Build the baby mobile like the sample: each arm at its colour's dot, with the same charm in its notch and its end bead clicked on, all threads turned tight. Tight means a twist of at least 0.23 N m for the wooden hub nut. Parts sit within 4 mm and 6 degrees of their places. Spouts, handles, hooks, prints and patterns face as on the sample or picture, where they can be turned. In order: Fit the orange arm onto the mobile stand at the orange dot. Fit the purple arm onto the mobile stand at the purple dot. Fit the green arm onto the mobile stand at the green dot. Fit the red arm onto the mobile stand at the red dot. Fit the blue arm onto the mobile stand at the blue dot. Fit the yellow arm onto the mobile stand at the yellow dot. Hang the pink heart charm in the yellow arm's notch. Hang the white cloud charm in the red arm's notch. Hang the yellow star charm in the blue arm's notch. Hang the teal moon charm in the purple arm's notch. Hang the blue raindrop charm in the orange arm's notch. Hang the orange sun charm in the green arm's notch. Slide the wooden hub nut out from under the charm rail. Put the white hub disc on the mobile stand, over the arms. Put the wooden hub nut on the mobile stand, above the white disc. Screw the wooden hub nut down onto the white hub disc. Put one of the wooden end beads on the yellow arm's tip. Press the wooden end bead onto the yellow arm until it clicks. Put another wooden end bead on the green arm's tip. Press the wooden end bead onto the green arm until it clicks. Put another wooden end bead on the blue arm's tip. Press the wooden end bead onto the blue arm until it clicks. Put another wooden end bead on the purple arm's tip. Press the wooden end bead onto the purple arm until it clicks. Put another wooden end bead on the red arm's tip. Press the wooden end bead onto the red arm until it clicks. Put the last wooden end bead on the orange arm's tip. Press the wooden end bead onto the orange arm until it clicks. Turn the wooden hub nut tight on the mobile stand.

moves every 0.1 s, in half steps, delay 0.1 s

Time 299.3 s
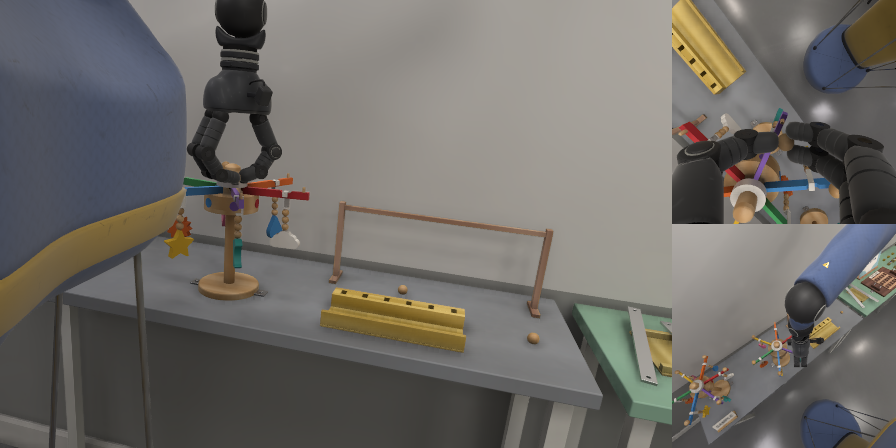C515 R459541453501600497419499441008t500483658i515511660m485515661e554410436

hold
hold
Rt500502500m500496498
hold
hold
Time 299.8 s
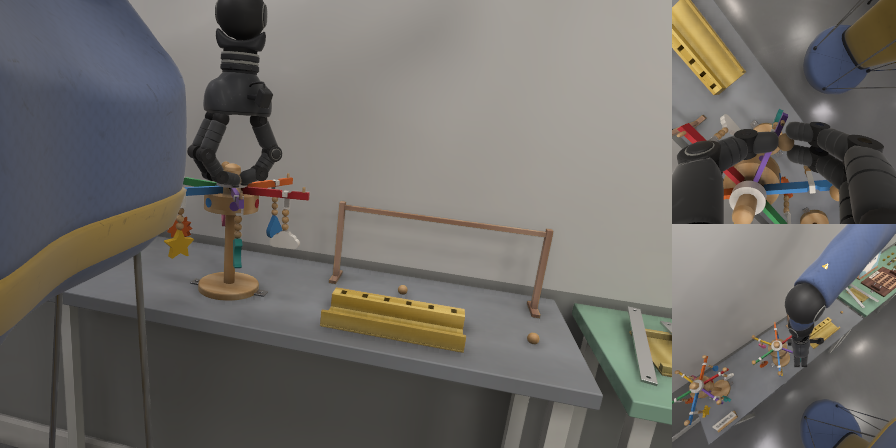C515 R460541453501600497419499441008t500482659i515511660m485514661e554411436

hold
hold
R496498498
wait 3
R500500498
R503500494
R507502491
R509504489
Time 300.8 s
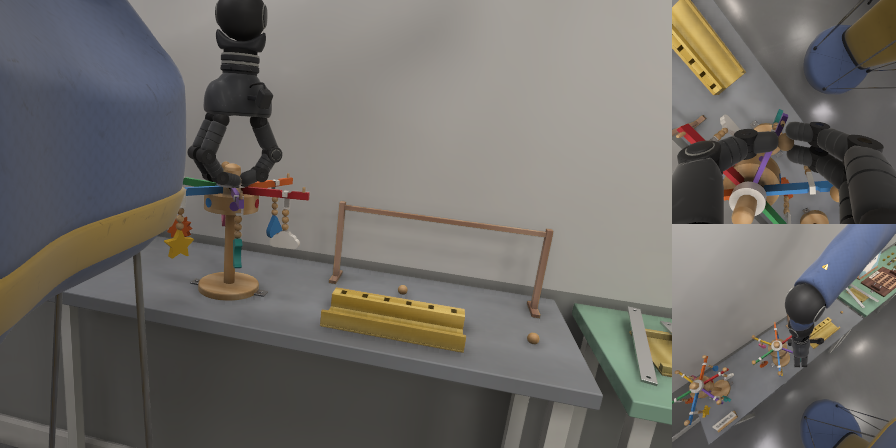C515 R460542452501600497419499441008t500482659i515511659m485514661e555411435

R509508491
R507508493
R503508494
R498508496
R498508498
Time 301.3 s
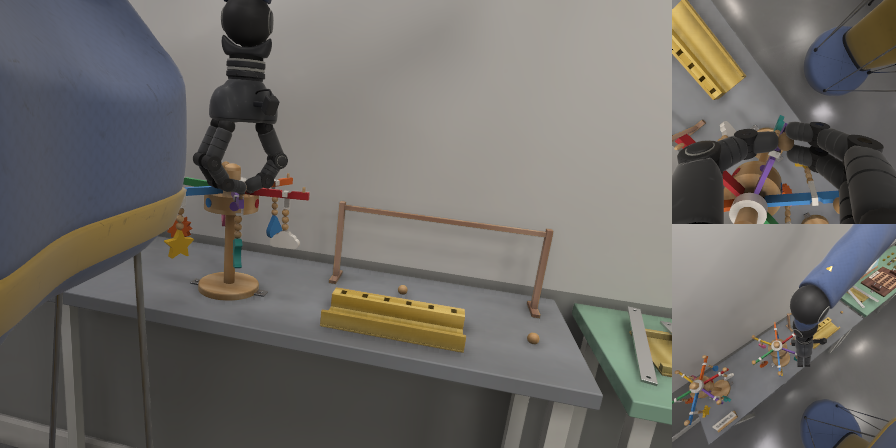C515 R462544450501600497419499441008t500482659i515511659m485514661e557413435

R498508500
R498506498
R496504498
hold
hold
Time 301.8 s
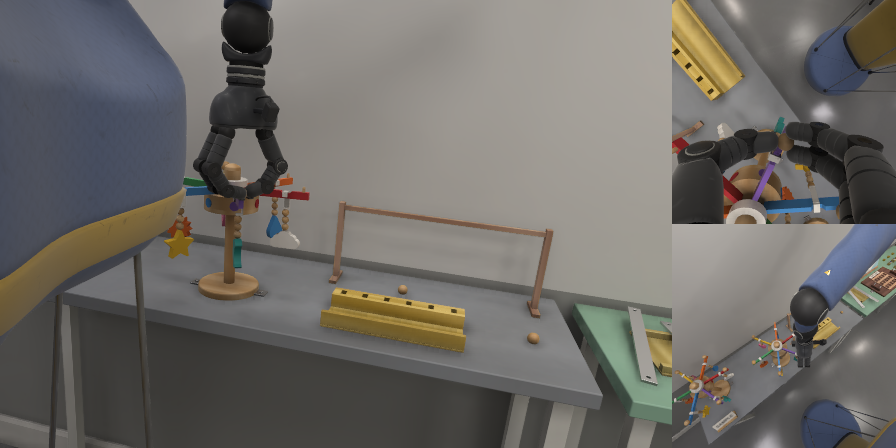C515 R462547450501600497419499441008t500482659i515511659m485514660e557415435

hold
hold
hold
hold
hold
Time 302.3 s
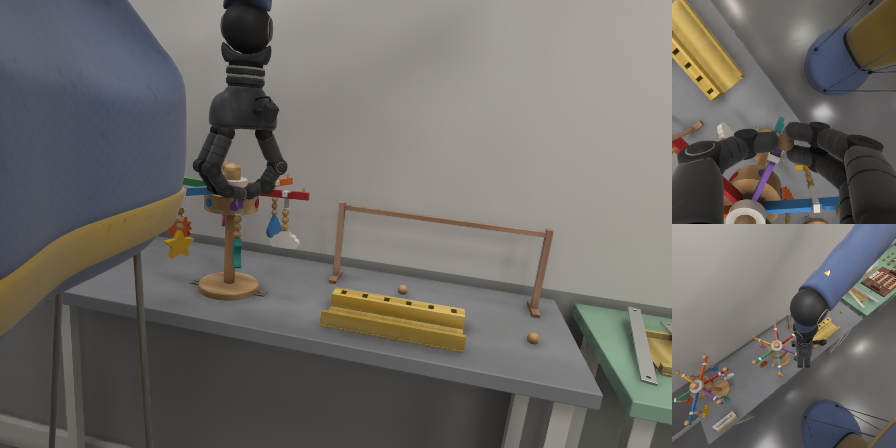C515 R462546450501600497419499441008t500482659i515511659m485514660e557415435

Rt500501499i500499500m500499499
Rt500499500i500499500m500499500
Rt500498500i500502500m500502500
Rt500497500i500503500m500503500
Rt500496500i500505500m500504500
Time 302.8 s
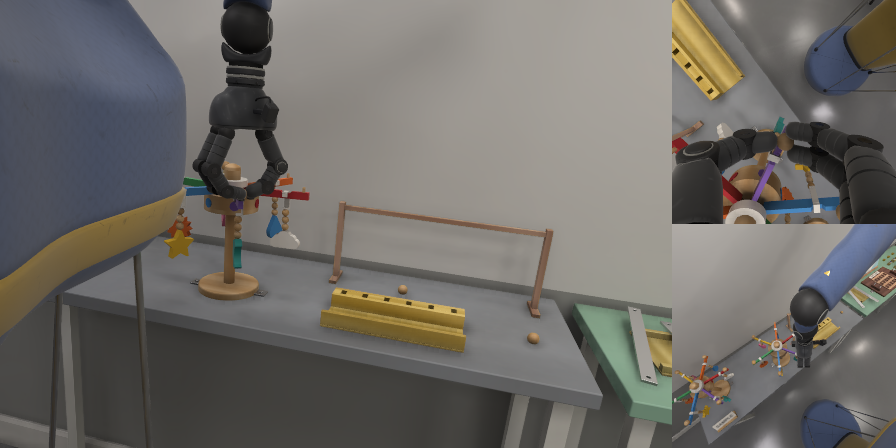C515 R462547450501600497419499441011t500480659i515512659m485516660e557415435

Rt500495500i500509500m500506500
Rt500498499i500508500
hold
hold
hold
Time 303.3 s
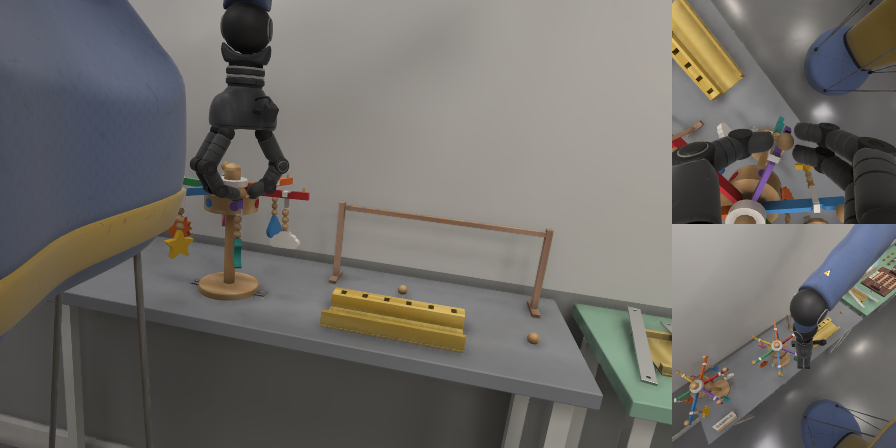C515 R462547450501600497419499441022t500477658i515521660m485522660e557415435

R498496498500498500500
R498492498500492500500
R498488498500480500500
R496482498500466500500e501482494
R497478494502450500500e499476492
R497478490502434500500e503478490
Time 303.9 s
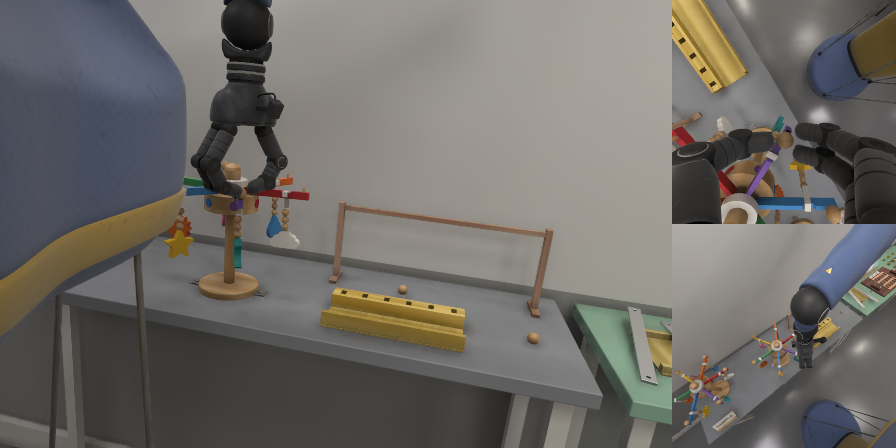C515 R463545450501600497428499430022t500477658i515522660m485522661e557412435

R497482484502424502500e507484487
R498488480502418502500e511488487
R498494478502424502500e511496489
R498500480502440502500e511502491
R497506484502460500500
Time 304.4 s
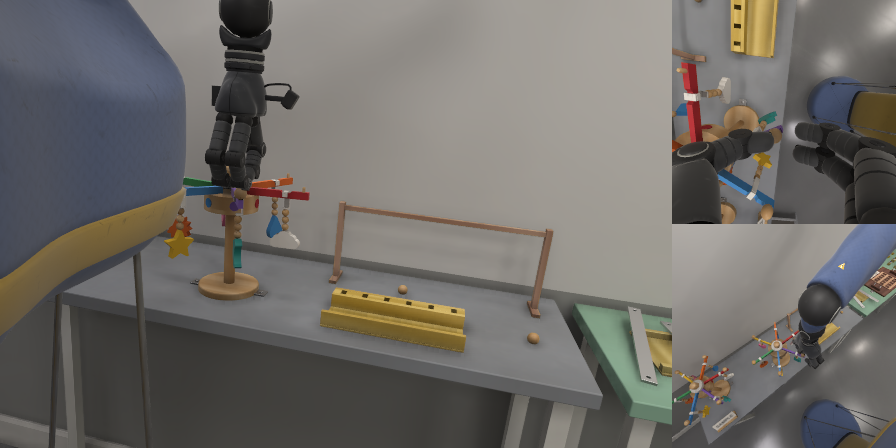C515 R462541446500600500493500400022t500477658i515522660m485522661e558407432

R497510490500478500500
R497516494
R498520498500498500500
R498524498
R498528496t500498503
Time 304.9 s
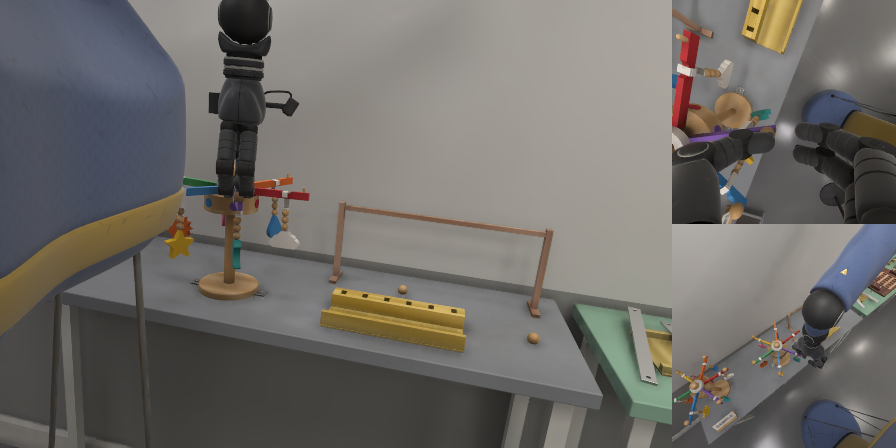C515 R462544444500600501508501400021t500478656i515522660m485522661e558409433

R499530494t500497505
R499530494t500496507
Rt500496510
Rt500495511
R499518490t500493513
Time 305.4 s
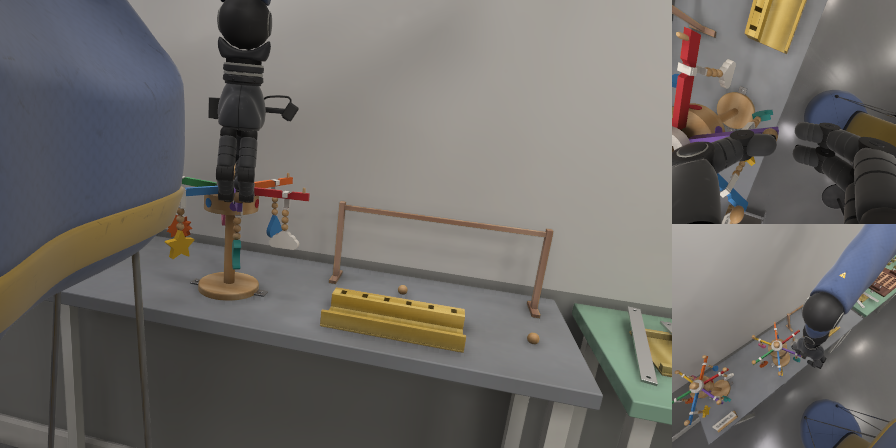C515 R462545445500600503508503400018t500481652i515522660m485522661e558411433

R499510490t500492514
R499500492t500492513
R499490494t500491511
R498484496t500491509e501488494
R496482496e505486492
